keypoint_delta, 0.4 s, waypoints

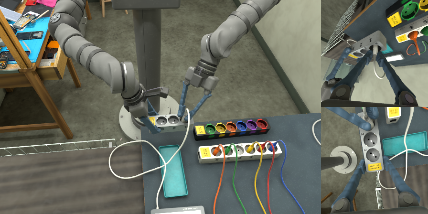R -14 661 439, 35 94 4, 11 0 -99, 49. L 92 627 448, -34 81 -48, 78 -4 -63, 11. Camera 1575, 1 79 61, 100 -1 0

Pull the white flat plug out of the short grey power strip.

R502500502500501492499501511 L500492507496499503513499489
